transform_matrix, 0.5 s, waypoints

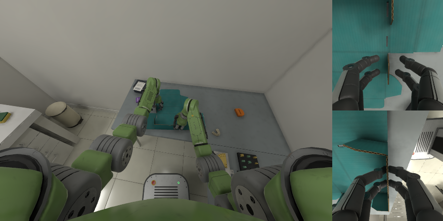R 473 -78 63, 1 24 -97, -100 3 0, 0, tips 19 -5 145, 18 6 146, -18 6 145, -18 -6 145. L 640 81 64, 0 0 -100, 3 100 0, 44, tips 18 34 146, 18 -26 146, -18 -26 146, -18 26 146. Base. Head 0 55. Camera 102 -1 795, 57 0 -82, 0 -100 0
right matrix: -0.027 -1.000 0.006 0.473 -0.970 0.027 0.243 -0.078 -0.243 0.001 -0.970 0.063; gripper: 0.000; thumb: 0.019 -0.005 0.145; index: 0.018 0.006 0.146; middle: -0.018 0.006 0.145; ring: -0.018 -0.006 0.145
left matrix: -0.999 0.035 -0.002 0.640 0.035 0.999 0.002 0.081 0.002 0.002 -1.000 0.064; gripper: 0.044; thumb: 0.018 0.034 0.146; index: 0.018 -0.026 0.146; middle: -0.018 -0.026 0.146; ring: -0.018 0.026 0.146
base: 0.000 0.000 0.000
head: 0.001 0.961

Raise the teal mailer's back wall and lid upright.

right matrix: -0.031 -1.000 0.006 0.473 -0.971 0.031 0.236 -0.077 -0.236 0.002 -0.972 0.053; thumb: 0.018 0.021 0.127; index: 0.018 -0.034 0.116; middle: -0.018 -0.032 0.117; ring: -0.018 0.031 0.118
left matrix: -0.999 0.034 -0.002 0.643 0.034 0.999 0.001 0.081 0.002 0.001 -1.000 0.063; thumb: 0.018 0.030 0.147; index: 0.018 -0.030 0.146; middle: -0.018 -0.031 0.146; ring: -0.018 0.030 0.146
